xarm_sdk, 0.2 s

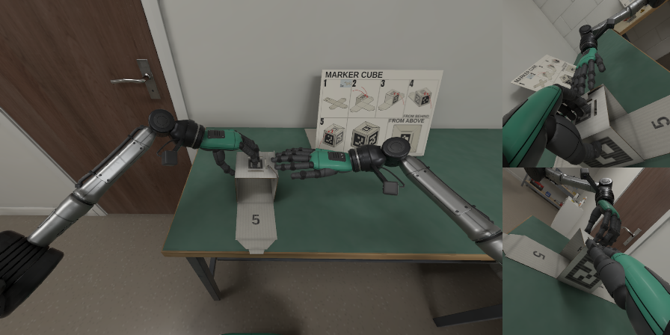R 507 -144 867, 9 43 -90, 19 88 44, 28, tips 55 104 75, 26 140 101, 4 153 102, -18 145 97, -40 123 85. L 524 24 913, 6 -38 -92, -15 91 -38, 50, tips 15 -14 124, 21 -79 125, 4 -80 125, -13 -80 122, -27 -82 109. Base. Head 0 34. Camera 163 0 1258, 72 0 -69, 0 -100 0
right.set_servo_cartesian([506.8, -144.2, 866.8, 154.2, -0.1, 167.8])
right.set_gripper_position(250)
right.move_thumb(55.3, 103.6, 74.8)
right.move_index(26.1, 140.5, 100.8)
right.move_middle(4.0, 153.2, 102.1)
right.move_ring(-17.6, 145.0, 97.2)
right.move_little(-40.1, 122.7, 85.2)
left.set_servo_cartesian([524.3, 23.9, 912.6, -157.5, -0.2, -171.0])
left.set_gripper_position(446)
left.move_thumb(15.1, -14.1, 124.1)
left.move_index(20.9, -79.1, 125.5)
left.move_middle(4.1, -79.8, 125.2)
left.move_ring(-12.5, -80.3, 121.7)
left.move_little(-27.4, -82.2, 109.0)
base.move(0.0, 0.0, 0.0)
head.move(0.1, 33.9)

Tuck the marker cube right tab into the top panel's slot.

right.set_servo_cartesian([506.4, -142.8, 865.3, 154.3, -0.1, 167.9])
right.set_gripper_position(247)
right.move_index(26.5, 143.2, 97.2)
right.move_middle(4.0, 153.0, 102.3)
right.move_ring(-17.7, 145.1, 97.1)
left.set_servo_cartesian([524.3, 23.9, 912.5, -157.5, -0.2, -171.0])
left.set_gripper_position(447)
left.move_thumb(15.0, -14.4, 124.1)
left.move_index(21.0, -78.9, 125.5)
left.move_middle(4.1, -80.1, 125.2)
left.move_little(-27.2, -83.1, 108.8)
head.move(0.2, 33.9)
